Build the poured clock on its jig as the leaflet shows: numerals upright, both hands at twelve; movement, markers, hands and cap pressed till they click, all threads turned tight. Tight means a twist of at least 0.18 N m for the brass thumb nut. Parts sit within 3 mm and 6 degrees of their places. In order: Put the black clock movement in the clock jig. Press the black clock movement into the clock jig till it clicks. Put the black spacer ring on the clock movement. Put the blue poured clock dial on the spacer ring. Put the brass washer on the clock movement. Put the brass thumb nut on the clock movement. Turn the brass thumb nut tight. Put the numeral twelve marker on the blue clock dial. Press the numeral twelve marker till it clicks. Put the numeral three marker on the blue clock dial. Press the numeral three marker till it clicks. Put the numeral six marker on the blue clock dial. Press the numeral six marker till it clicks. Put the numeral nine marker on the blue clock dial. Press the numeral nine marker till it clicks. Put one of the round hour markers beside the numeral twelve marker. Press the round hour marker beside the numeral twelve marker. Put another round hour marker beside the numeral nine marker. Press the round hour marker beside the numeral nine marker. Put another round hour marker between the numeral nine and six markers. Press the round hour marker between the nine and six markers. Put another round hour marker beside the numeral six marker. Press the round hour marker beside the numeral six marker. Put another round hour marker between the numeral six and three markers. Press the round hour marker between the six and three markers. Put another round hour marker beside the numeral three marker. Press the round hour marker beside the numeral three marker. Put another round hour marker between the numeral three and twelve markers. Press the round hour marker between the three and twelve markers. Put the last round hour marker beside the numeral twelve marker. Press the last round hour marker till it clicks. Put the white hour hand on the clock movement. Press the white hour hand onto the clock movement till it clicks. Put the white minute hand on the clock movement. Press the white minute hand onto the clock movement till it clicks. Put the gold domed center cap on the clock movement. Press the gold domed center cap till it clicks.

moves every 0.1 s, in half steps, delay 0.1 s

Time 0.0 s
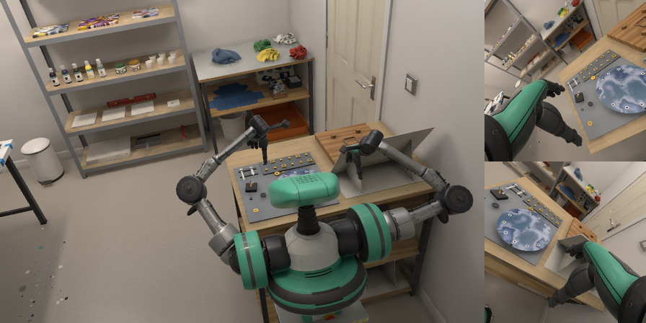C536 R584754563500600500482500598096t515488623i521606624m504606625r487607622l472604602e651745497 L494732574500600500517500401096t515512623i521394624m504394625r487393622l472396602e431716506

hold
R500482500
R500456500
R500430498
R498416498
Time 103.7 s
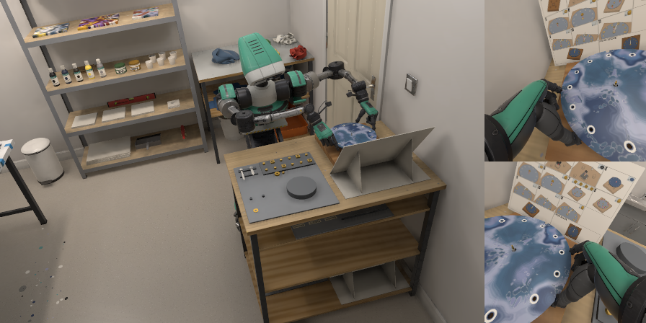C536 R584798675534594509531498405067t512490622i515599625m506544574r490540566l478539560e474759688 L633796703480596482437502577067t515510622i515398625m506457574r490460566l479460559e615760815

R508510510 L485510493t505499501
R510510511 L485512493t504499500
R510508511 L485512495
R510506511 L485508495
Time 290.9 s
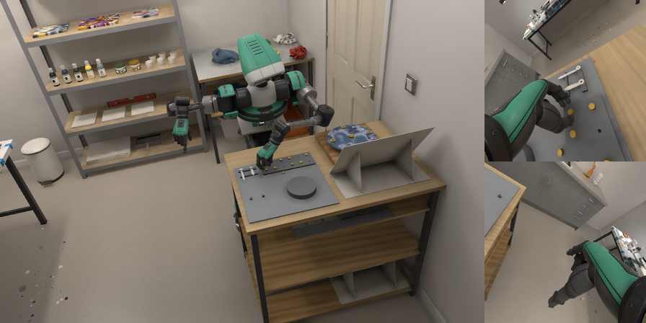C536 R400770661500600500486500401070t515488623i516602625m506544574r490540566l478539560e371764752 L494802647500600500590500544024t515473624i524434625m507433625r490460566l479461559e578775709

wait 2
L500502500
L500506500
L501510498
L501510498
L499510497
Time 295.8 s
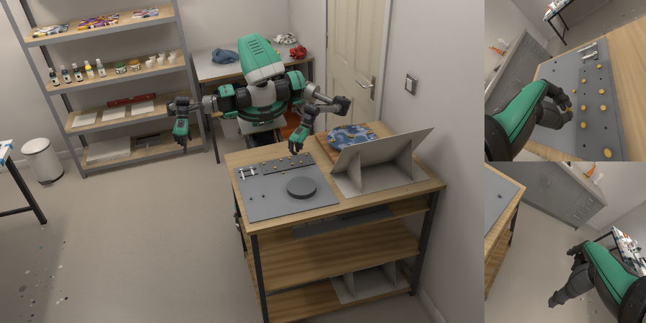C536 R399770661500600500486500401070t515488623i516602625m506544574r490540566l478539560e371764752 L537788652500600500576500565006t516464624i523443624m506443625r490458556l478458551e605772726

L610500519501482498500e547492564
L609498518501482498500e540492561
L609500518502482501500
L610498516500480500500
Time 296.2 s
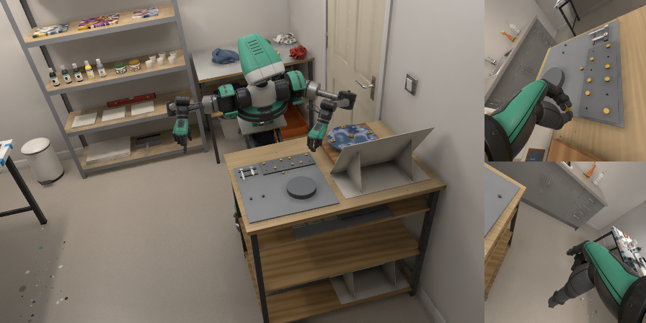C536 R400770661500600500486500401070t515488623i516602625m506544574r490540566l478539560e371764752 L563788656500600500565500576006t516464624i523443624m506443625r490458556l478458551e617771743

L610498516501480498500
L609500518501482498500
L609500518500482500500t498492497r500499500
L609500518500482500500
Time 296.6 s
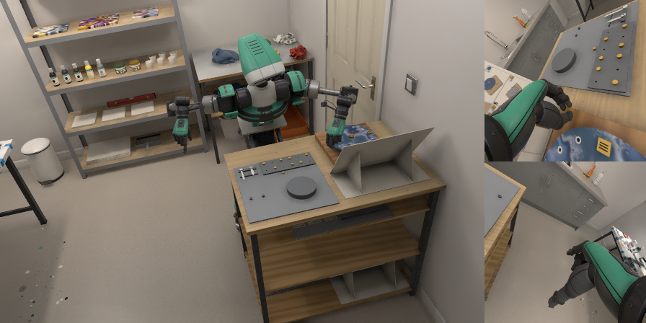C536 R400769661500600500486500401070t515488623i516602625m506544574r490540566l478539560e371764752 L583788658500600500556500583006t516464624i523443624m506443625r490458556l478458551e621770752

L611498517500482500500
L610498516500482500500e510484536
L607500517501480498500
L604502518501480498500
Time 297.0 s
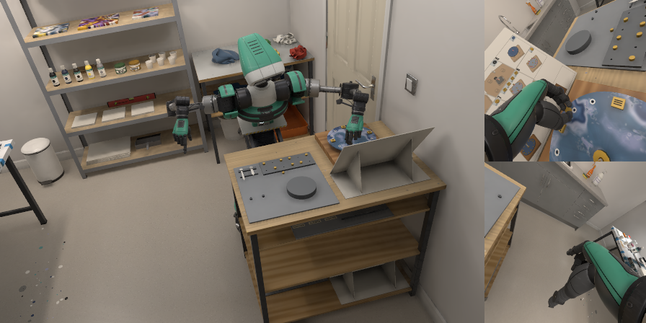C536 R400770661500600500486500401070t515488623i516602625m506544574r490540566l478539560e371764752 L606788661500600500544500590006t515464624i523443624m506443625r490457556l478458551e624768761

L593506515500482500500
L566510511500488500500
L539514507
L517510501
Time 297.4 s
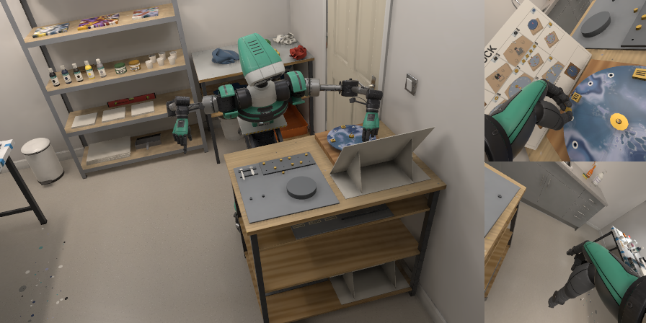C536 R400769661500600500486500401070t515488623i516602625m506544574r490540566l478539560e371764752 L625790664499600500533500594006t515464624i523443624m506443625r490457556l478458551e625767765

L506504501
hold
hold
L500500500
hold
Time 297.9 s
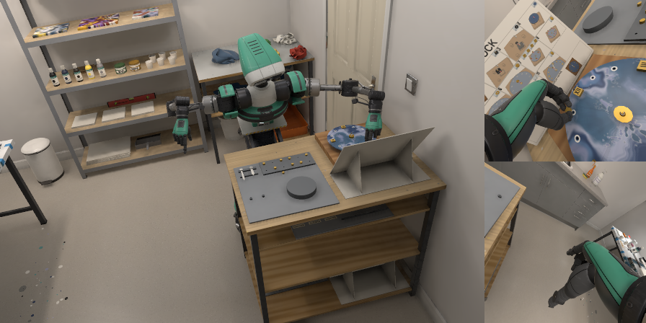C536 R400770661500600500486500401070t515488623i516602625m506544574r490540566l478539560e371764752 L627791664500600500532500595006t515464624i523443624m506443625r490457556l478458551e625768765

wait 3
L499500502
L497502505
L497504507
hold
Lm500507497
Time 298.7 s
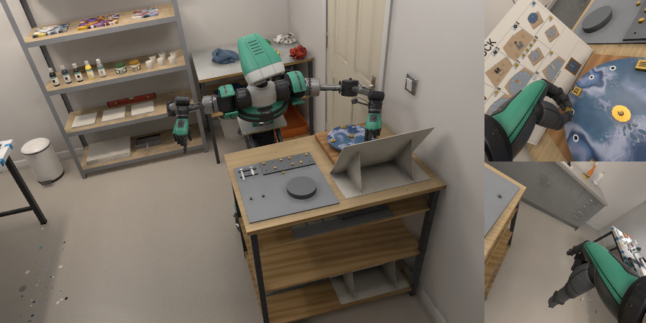C536 R400770661500600500486500401070t515488623i516602625m506544574r490540566l478539560e371764752 L627792665500600500532500595006t515464624i523443624m506443625r490457556l478458551e625768766

L500504500
L500508500
L500510500
L500510500
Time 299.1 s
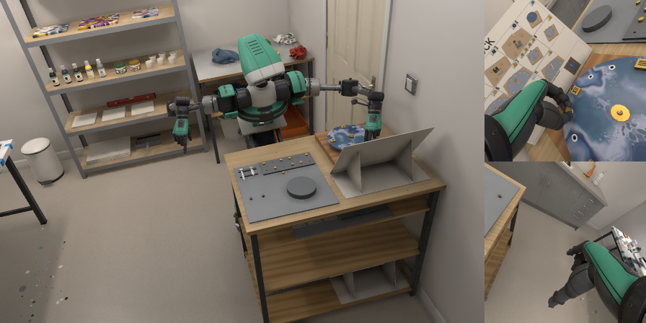C536 R400770661500600500486500401070t515488623i516602625m506544574r490540566l478539560e371764752 L627793665500600500532500595006t515464624i523443624m507443625r490457556l478458551e625768766

L500510500
L499508502
L499504502
hold
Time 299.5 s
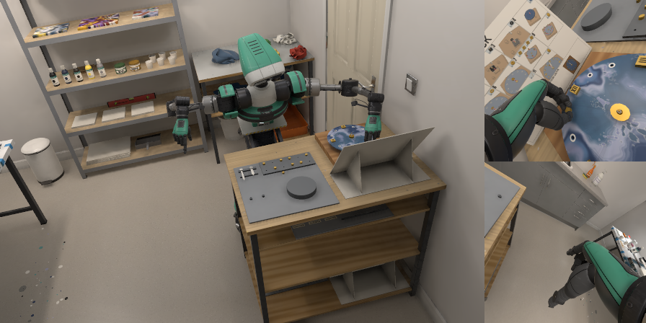C536 R400770661500600500486500401070t515488623i516602625m506544574r490540566l478539560e371764752 L627794665500600500532500595006t515464624i523444624m507443625r490457556l478458551e625768767

L500502500
hold
hold
L500500500
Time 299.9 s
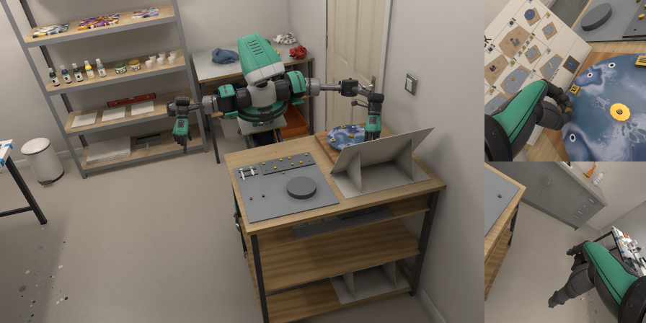C536 R400770661500600500486500401070t515488623i516602625m506544574r490540566l478539560e371764752 L627795665500600500532500595006t515464624i523444624m507443625r490457556l478458551e625768767

L500498500t499495499i500501500m499504498
Lt500499500i500501500m500501500
Lt500501500i500499500m500499500
Lt500501500i500498500m500498500
Lt500501500i500497500m500498500
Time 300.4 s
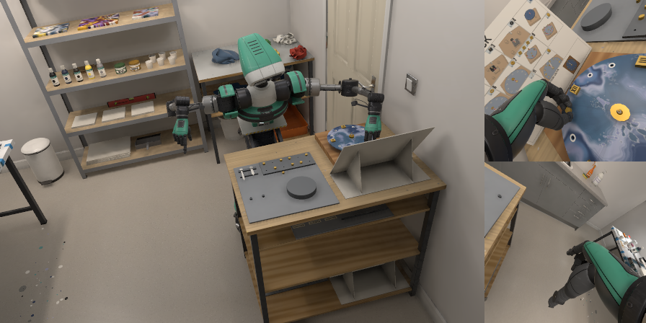C536 R400770661500600500486500401070t515488623i516602625m506544574r490540566l478539560e371764752 L627794665500600500532500595008t515466624i523443624m507443625r490457556l478458551e625768767

Lt500502500i500497500m500497500
Lt500504500i500497500m501496500
Lt500503500
Lm500499500
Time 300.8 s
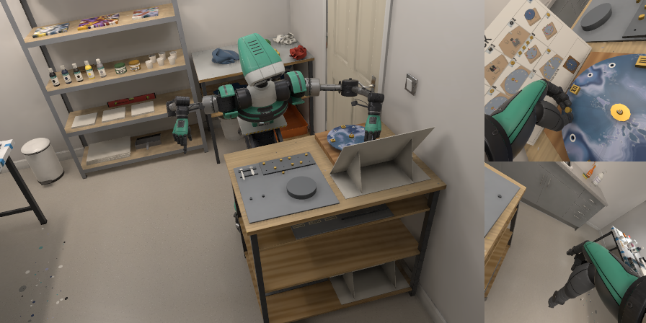C536 R400770661500600500486500401070t515488623i516602625m506544574r490540566l478539560e371764752 L627794665500600500532500595014t515468624i523440624m507439625r490457556l478458551e625768767

Lt500499500
L499496502t500499500
L499484502m500499500r500500501l500500501
L501476498t500501500i500499500m500497500r500502502l500501501
L499480493i500498501r500501504l501502505
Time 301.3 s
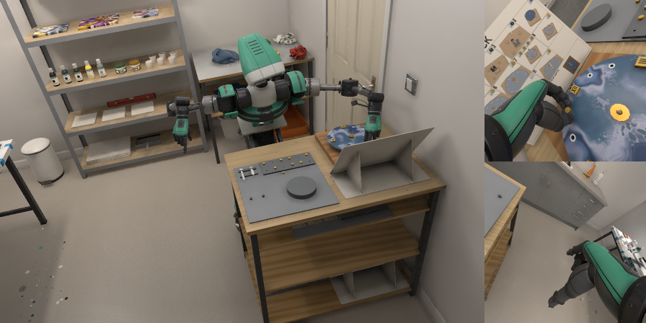C536 R400770661500600500486500401070t515488623i516602625m506544574r490540566l478539560e371764752 L627793665500600500532500595015t515469624i523439624m507438625r490457556l478458551e625768767

L496492485t500502500i500497501r500501503l500501503
L495498473m499500500r500503504l501502504
L496502471r500501505l501502503
L498506481
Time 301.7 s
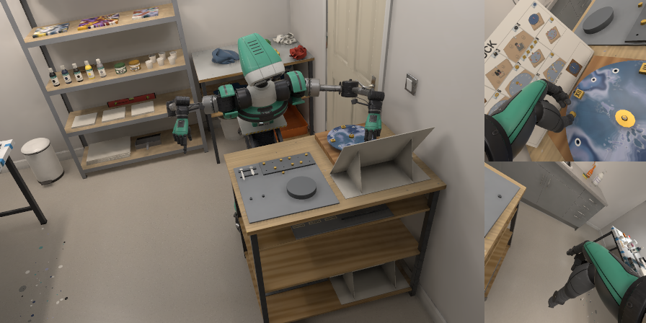C536 R400770661500600500486500401070t515488623i516602625m506544574r490540566l478539560e371764752 L626791661500600500533500595020t515471624i523436625m506435625r490460562l479461556e624769761

L499508493r500499503l500500502
L500508500
L499508502
L501510503l500499501
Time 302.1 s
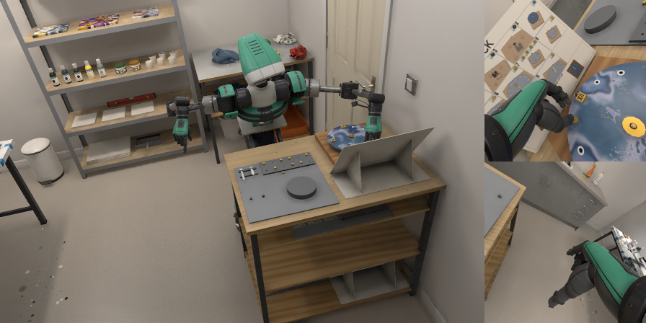C536 R400770661500600500486500401070t515488623i516602625m506544574r490540566l478539560e371764752 L626792660500600500532500595020t515471624i523436625m506435625r490460565l479461558e624769760

L500512500
L500516500t500502501l500500501
L500518500
hold
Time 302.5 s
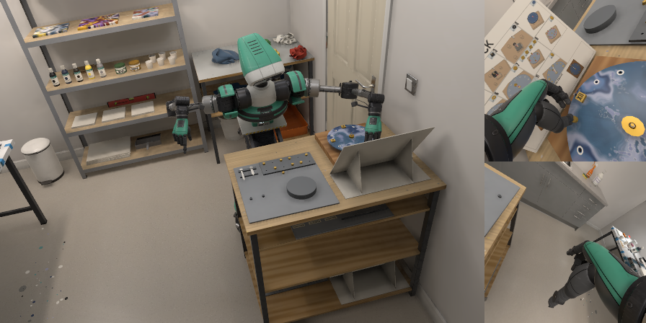C536 R399770662500600500486500401070t515488623i516602625m506544574r490540566l478539560e371764752 L626792660500600500532500595019t515470624i523436625m506435625r490460566l479461559e624769761

L503518499t501503501
hold
Lt501504501
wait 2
L500504500t501504502
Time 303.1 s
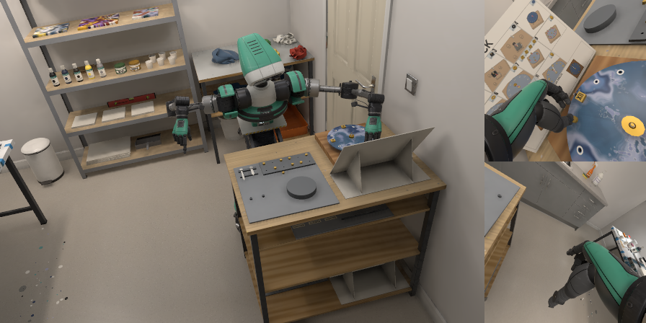C536 R399770662500600500486500401070t515488623i516602625m506544574r490540566l478539560e371764752 L626793660500600500532500595019t515470624i523436625m506435625r490460566l478461560e624769760

L497492501
L482486500
L458484500t501504500i500498500m500498500
L425488500t500501499
